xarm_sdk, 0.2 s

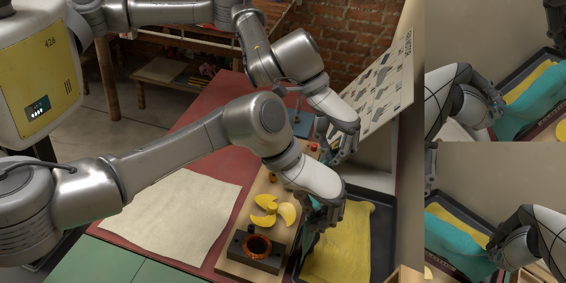R 783 -81 149, 3 5 -100, 100 3 3, 0, tips 18 49 132, 25 60 135, 6 57 134, -11 54 131. L 783 91 149, 3 -6 -100, -99 14 -4, 0, tips 19 -51 132, 29 -61 135, 7 -61 135, -11 -55 132. Base. Camera 784 -562 677, -30 72 -63, 92 39 1
right.set_servo_cartesian([782.9, -81.1, 148.7, 178.0, -3.0, 92.1])
right.set_gripper_position(0)
right.move_thumb(18.4, 48.7, 132.1)
right.move_index(25.0, 60.4, 135.3)
right.move_middle(6.1, 57.2, 133.9)
right.move_ring(-11.0, 54.4, 131.5)
left.set_servo_cartesian([783.4, 91.4, 149.0, -178.0, -2.9, -98.3])
left.set_gripper_position(0)
left.move_thumb(18.8, -50.7, 131.6)
left.move_index(28.5, -61.5, 135.4)
left.move_middle(7.0, -61.2, 135.2)
left.move_ring(-11.0, -55.3, 131.6)
base.move(0.0, 0.0, 0.0)

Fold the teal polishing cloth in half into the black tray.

right.set_servo_cartesian([783.5, -80.7, 147.9, 178.0, -3.0, 92.1])
right.move_thumb(21.2, 75.7, 117.3)
right.move_index(21.3, 41.6, 126.9)
right.move_middle(5.8, 49.4, 130.0)
left.set_servo_cartesian([783.7, 91.1, 146.9, -178.0, -2.9, -98.3])
left.move_thumb(21.7, -76.4, 117.5)
left.move_index(21.5, -42.8, 127.1)
left.move_middle(6.3, -51.1, 130.6)
